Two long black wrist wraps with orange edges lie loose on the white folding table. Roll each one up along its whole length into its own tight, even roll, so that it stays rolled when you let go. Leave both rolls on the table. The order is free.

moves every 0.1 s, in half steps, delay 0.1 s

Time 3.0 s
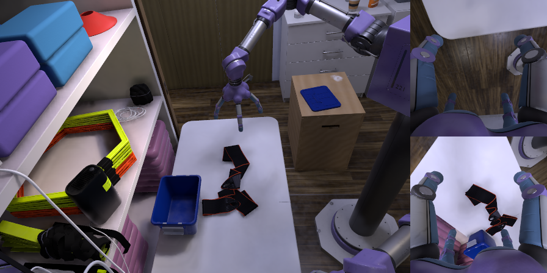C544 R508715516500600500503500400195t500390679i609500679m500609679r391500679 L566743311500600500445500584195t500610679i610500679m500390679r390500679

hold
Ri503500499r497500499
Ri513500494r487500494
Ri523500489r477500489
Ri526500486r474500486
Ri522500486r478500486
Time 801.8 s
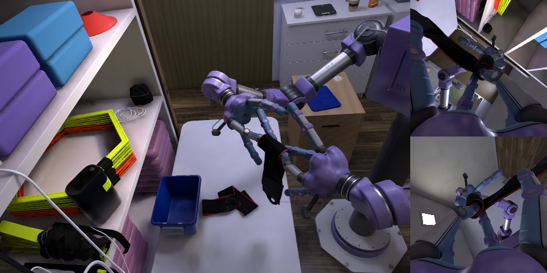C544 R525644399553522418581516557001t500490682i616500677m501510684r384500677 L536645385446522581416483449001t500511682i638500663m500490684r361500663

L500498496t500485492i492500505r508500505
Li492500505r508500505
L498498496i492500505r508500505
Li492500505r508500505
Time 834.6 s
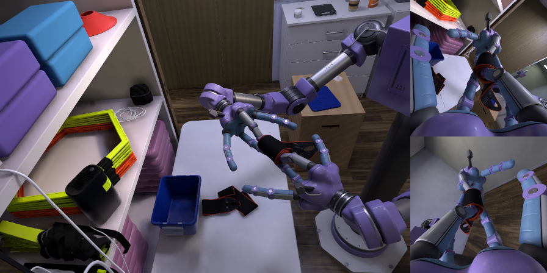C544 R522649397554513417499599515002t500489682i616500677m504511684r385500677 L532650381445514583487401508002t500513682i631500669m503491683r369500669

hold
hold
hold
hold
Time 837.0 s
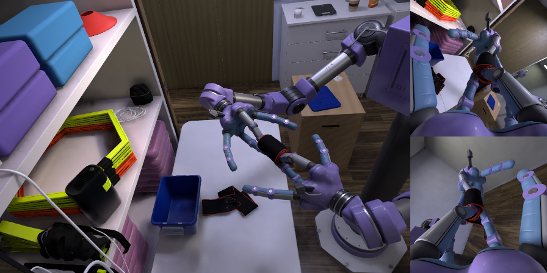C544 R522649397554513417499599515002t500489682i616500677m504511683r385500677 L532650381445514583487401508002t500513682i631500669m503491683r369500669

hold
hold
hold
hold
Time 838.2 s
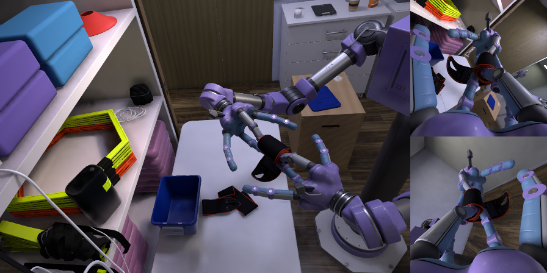C544 R522649397554513417499599515002t500489682i616500677m504511684r385500677 L532650381445514583487401508002t500513682i631500669m503491683r369500669

Rt500514493i501500500m496482491r499500499
Rt500506495i510500495m496490493r489500494
Rt500495497i520500489m496503495r483500491
R498500500t500492496i519500489m496511496r477500486
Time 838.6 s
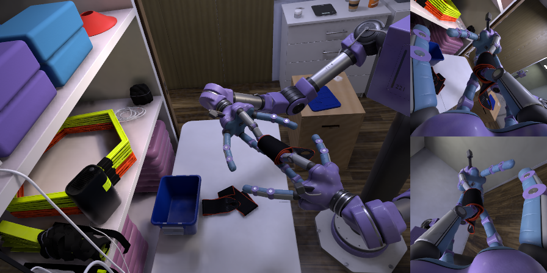C544 R522649397554513417499599515003t500489681i621500675m503512683r379500675 L532650381445514583487401508002t500513682i631500669m503491683r369500669

Rt500488499i516500489m497515499r481500487
Rt500490499i514500489m498512498r486500489
Rt500492500m500504499r492500493
Rm500499499
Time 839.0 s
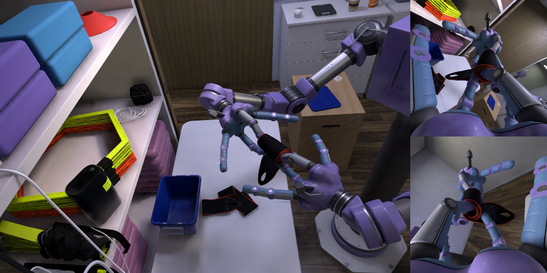C544 R521649397554513417499599515026t500478679i640500663m500523680r358500661 L532650381445514583487401508002t500513682i631500669m503491683r369500669

Rt500498500
Rt500500501
R500500498496500506500t500501501
R498500496486496523500t500502501m500499500
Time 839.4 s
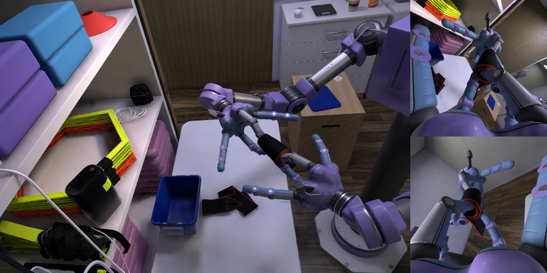C544 R522649397554513417499599515028t500475678i646500658m500523679r354500658 L532650381445514583487401508002t500513682i631500669m503491683r369500669

R494498494473494542500
R489496491461490561500t500501500
R487492491454488572500t500501500
R487488489452484582500t500501500
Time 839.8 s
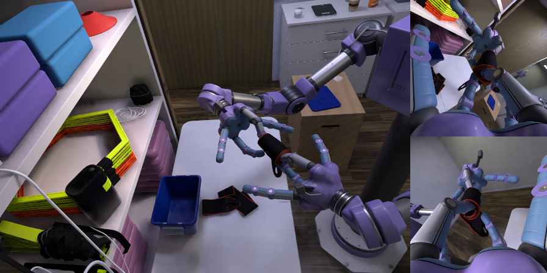C544 R520649396554514417464593492025t500477679i646500658m500522679r354500657 L532650381445514583487401508002t500513682i631500669m503491683r369500669

R485486489455484592500
R489480489453482592500
R493480491453480590500
R495480492451480586500
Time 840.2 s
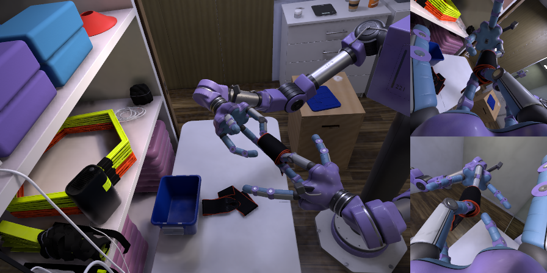C544 R517646394554519418424552462024t500478679i646500658m500522679r354500657 L532650381445514583487401508002t500513682i631500669m503491683r369500669

R500478494448480584500
R502480498446478582500t500501500
R506482500444480579500
R508484501444480575500
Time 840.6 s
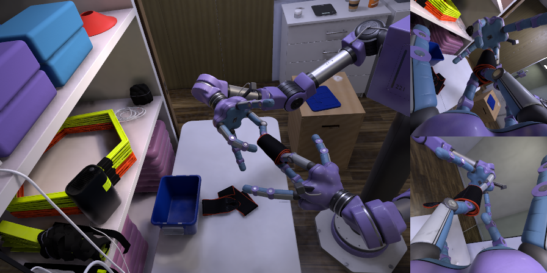C544 R517642393553522418420482443024t500478679i646500658m500522679r354500657 L532650381445514583487401508002t500513682i631500669m503491683r369500669

R508488505442482573500
R511488507439484571500
R513492509440484573500
R515492511442486579500
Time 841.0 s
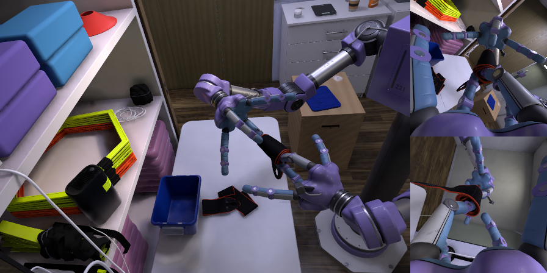C544 R519638394554515417460418460024t500478679i646500658m500522679r354500657 L532650381445514583487401508002t500513682i631500669m503491683r369500669

R517494511444486583500
R519500511446486582500
R517502511446486582500
R515506511446486584500
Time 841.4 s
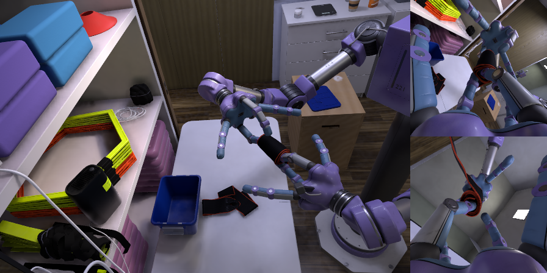C544 R523638396554514417520402497024t500478679i646500658m500522679r354500657 L532650381445514583487401508002t500513682i631500669m503491683r369500669

R515508511447484586500
R515510511451482592500
R513512509455480596500
R507516508455480592500
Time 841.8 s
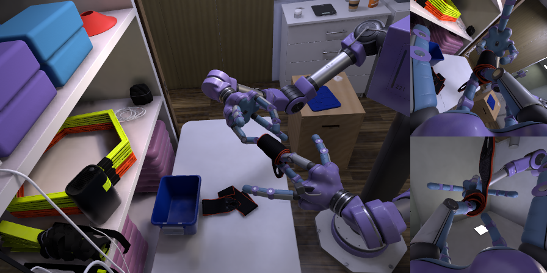C544 R526640398554518418573441534024t500479679i646500658m500522679r354500657 L532650381445514583487401508002t500513682i631500669m503491683r369500669

R502516506452480582500
R500518504455482568500t500499500
R500514502464484555500t500501500
R500508500477490536500t500505500m500496500
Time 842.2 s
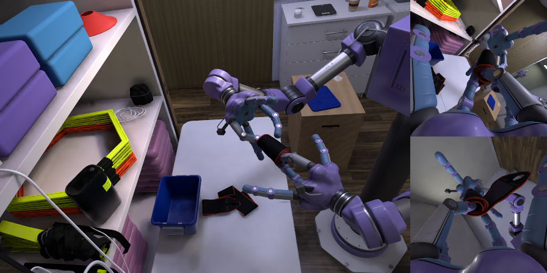C544 R527643399553522418584503555024t500479679i646500658m500522679r354500657 L532650381445514583487401508002t500513682i631500669m503491683r369500669

R500504500489496515500
Rt500505500m500495500
Rt500505500m500495500
Rt500505500m500495500
